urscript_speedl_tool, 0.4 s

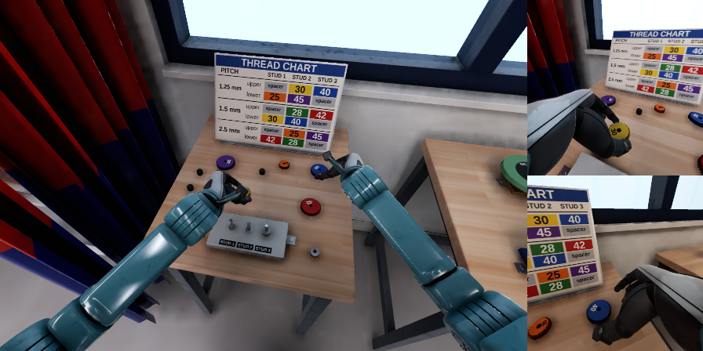R 189 534 474, -43 76 50, 76 0 65, 51, tips 15 2 124, 15 91 126, 7 44 74. L -55 509 375, 56 76 33, 50 0 -86, 22, tips 16 -20 124, 15 -70 125, 6 -45 63. Base. Head -4 50. Camera 1331, 0 77 64, 100 0 0

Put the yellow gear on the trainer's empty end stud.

speedl(in_tool([0.000, 0.000, 0.000, 0.00, 0.00, 0.00]), a=5) # right
rq_move(121) # right
set_thumb([0.000, 0.000, 0.000]) # right
set_index([0.000, 0.000, 0.000]) # right
set_middle([0.000, 0.000, 0.000]) # right
speedl(in_tool([-0.085, 0.102, -0.090, 0.00, 0.00, 0.00]), a=5) # left
rq_move(239) # left
set_thumb([-0.001, -0.016, -0.003]) # left
set_index([0.001, 0.015, -0.003]) # left
set_middle([0.000, 0.000, 0.000]) # left
set_base([0.000, 0.000, 0.000])
set_head([0.00, 0.00])
